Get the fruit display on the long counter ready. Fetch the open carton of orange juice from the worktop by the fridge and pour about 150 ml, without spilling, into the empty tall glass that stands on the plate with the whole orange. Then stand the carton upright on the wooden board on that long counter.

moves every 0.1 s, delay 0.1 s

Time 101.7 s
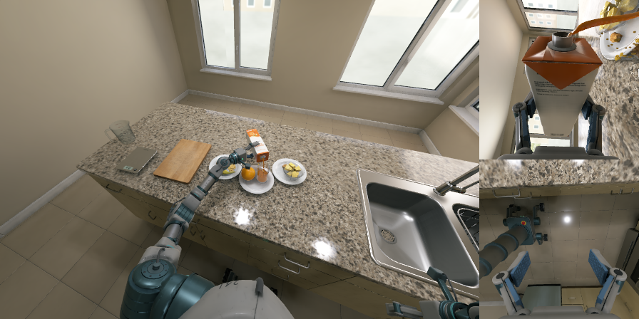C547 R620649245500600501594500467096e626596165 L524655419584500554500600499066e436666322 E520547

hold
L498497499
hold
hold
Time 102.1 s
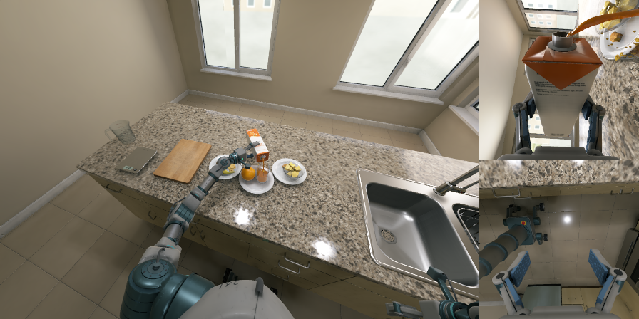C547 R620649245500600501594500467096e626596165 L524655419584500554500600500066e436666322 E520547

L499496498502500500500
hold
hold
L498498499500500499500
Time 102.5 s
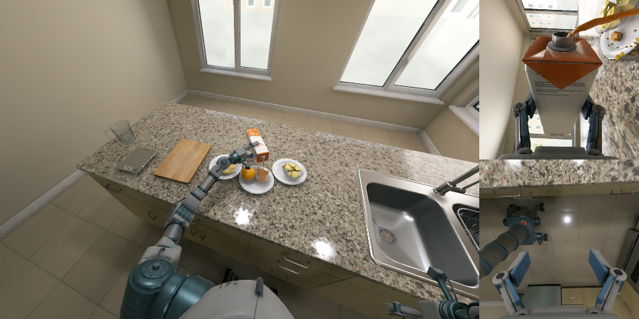C547 R620649245500600501594500467096e626596165 L524654419584500554500600501066e436667322 E520547

L498501499493500498500
L499504499486501496500
L499500498483501495500
L499494497483500495500
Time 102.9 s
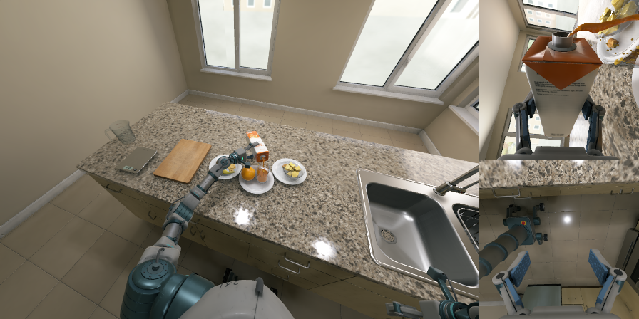C547 R620649245500600501594500467096e626596165 L524656419585504553504599486066e435665323 E520547

L499486496483500496500
L499480495483501496500
L499478494485500496500
L500480493487500496500
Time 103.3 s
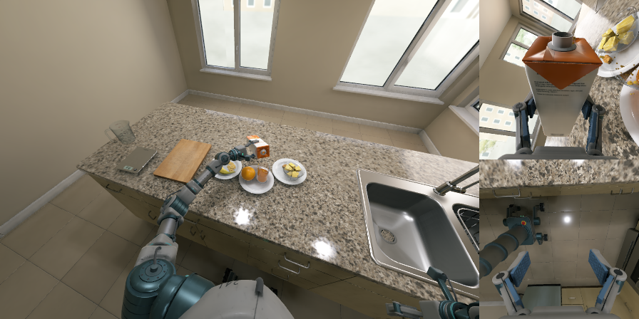C547 R620649245500600501594500467096e626596165 L524651418585513551510591460066e430658327 E520547

L501482492487500496500
L500483492487501496500
L500483492487501495500
L500485492487500496500
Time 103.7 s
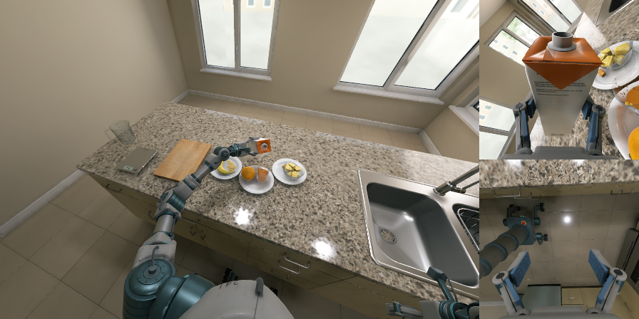C547 R620649245500600501594500467096e626596165 L525645415586519548515579441066e428652330 E520547

L500486491487500496500
L500488491487500496500
L501489492489500496500
L500491493492500497500
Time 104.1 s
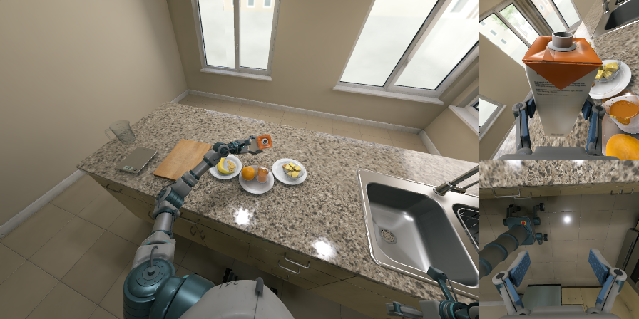C547 R620649245500600501594500467096e626596165 L525641412587524543520563425066e427648331 E520547

L499494495496500498500
hold
hold
hold
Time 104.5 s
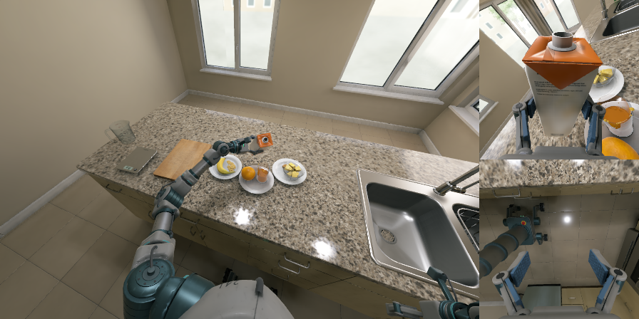C547 R620649245500600501594500467096e626596165 L526639411587524542522558421066e427647331 E520547

L486495501498497498500
L473492504495494497500
L459489507494492496500
L453487508493490494500
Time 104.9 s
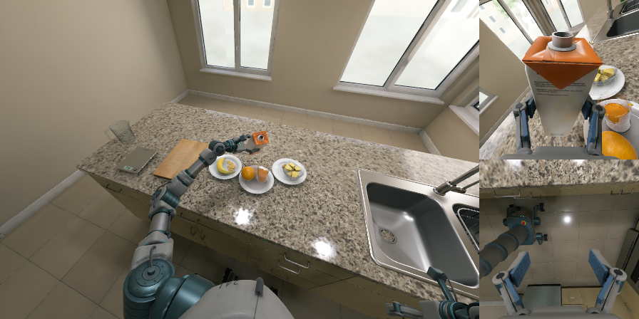C547 R620649245500600501594500467096e626596165 L518638413586525546528553420066e423647330 E520547

L449487510493490494500
L448487510494490494500
L447489510494490495500
L447489510494491495500
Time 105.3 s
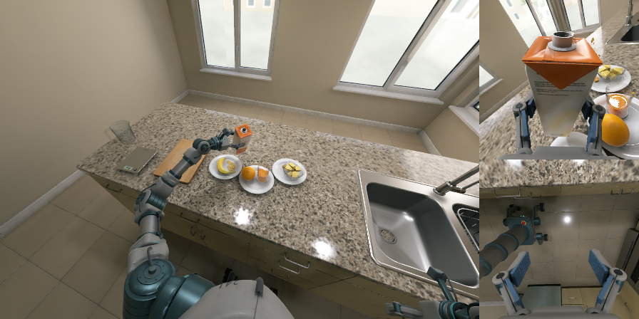C547 R620649245500600501594500467096e626596165 L497634417580523556544541420066e411644326 E520547

L446490510494492495500
L447491510495492495500
L448492510495492496500
L447492510495492496500
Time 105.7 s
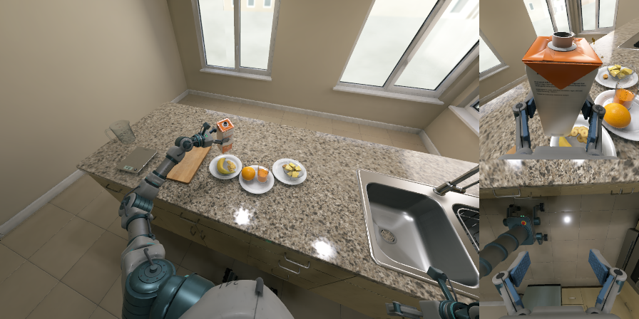C547 R620649245500600501594500467096e627596165 L477631421575523562555530422066e400641320 E520547

L447493509495492496500
L447495510495492496500
L448495510495492496500
L448496510495493497500
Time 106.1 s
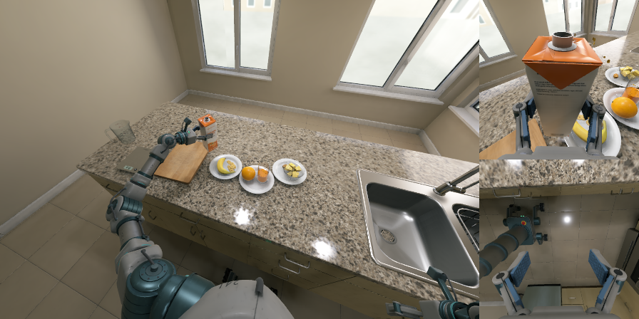C547 R620649245500600501594500467096e627596165 L452629426568525569566519428066e393638315 E520547

L448498509496493497500
L448500509496493496500
L448504509496493496500
L449505510496493497500
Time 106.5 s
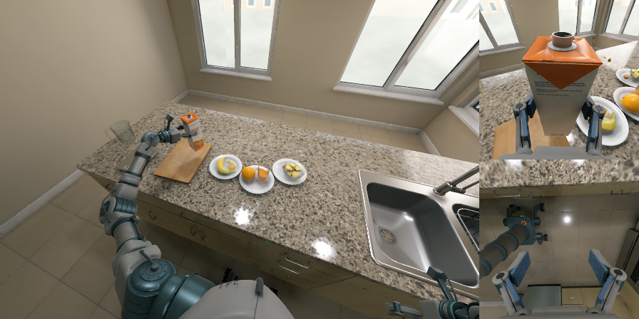C547 R621649245500600501594500467096e627596165 L429630430562527573574509434066e390635313 E520547

L451511510496494497500
L456518509497495497500
L465530506498495498500
L475538504498496499500
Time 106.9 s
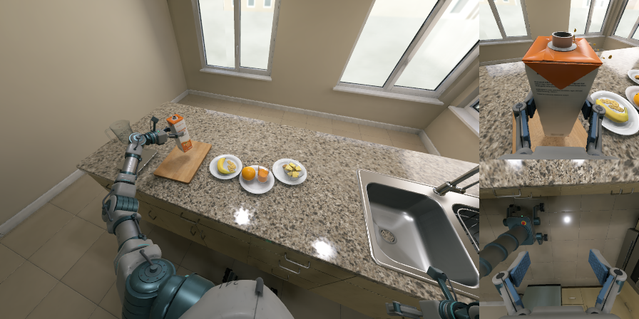C547 R621649246500600501594500467096e627596165 L408637434557529577580502439066e392634315 E520547

L487539502499498499500
L496534500
L501526499
L501517498
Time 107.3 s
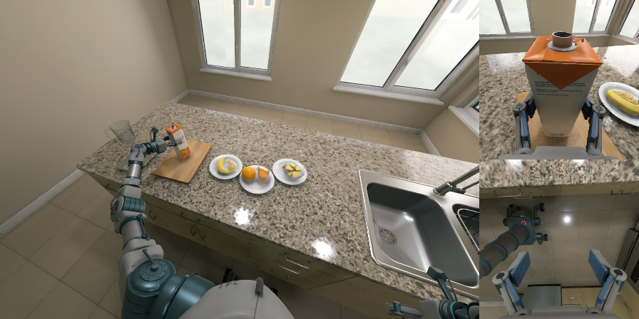C547 R621649245500600501594500467096e627596165 L403654435556529578581501441066e396639316 E520547

L501506497
L501501497499500500500
hold
hold
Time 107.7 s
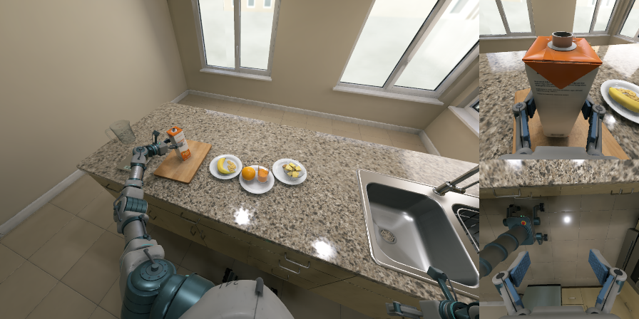C547 R621649246500600501594500467096e627596166 L403657436556529578581501441066e397641317 E520547

L501501498498500500530
hold
hold
hold
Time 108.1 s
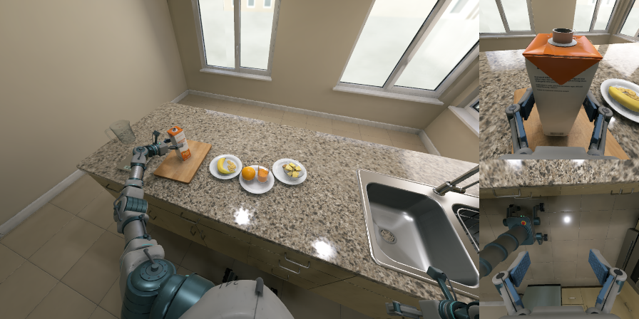C547 R621649246500600501594500467096e627596166 L403658436556530577581501441086e397641317 E520547

hold
hold
L500498497
L493496489
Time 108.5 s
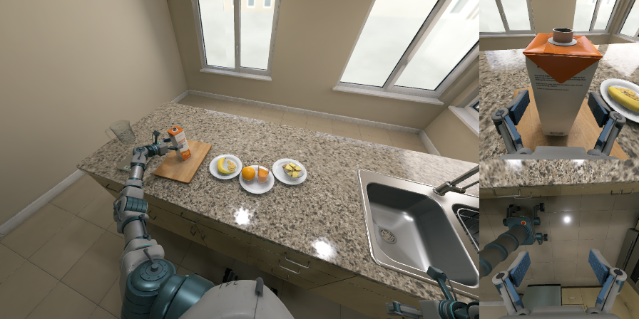C547 R621649246500600501594500467096e627596166 L403658436556530577581500441096e397641317 E520547

L486493479
L479488470
L476484465500500500500
L475478465
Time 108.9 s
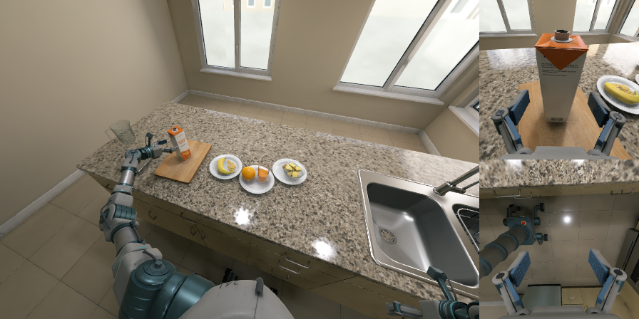C547 R621649246500600501594500467096e627596165 L396655426555530578581500442096e389641309 E520547

L478475468
L483474474
L488477480
L494485489
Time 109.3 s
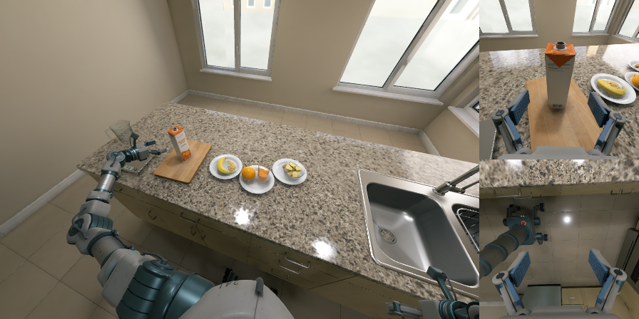C547 R621649246500600501594500467096e628596166 L388645415555530578581500442096e377634296 E520547

hold
hold
hold
L500498498
